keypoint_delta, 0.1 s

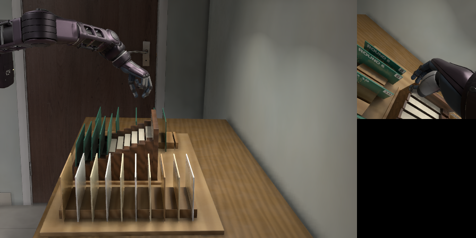R -116 303 1407, 6 100 1, 100 -6 3, 12, tips 12 27 105, 20 52 106, 5 52 105, -8 34 54, -18 33 48. Base. Camera 521, 1 26 96, 100 -4 0

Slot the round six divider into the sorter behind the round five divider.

R525513549497499499488501500t500500500i500501500m500500500r500500501l500500501 B500500500
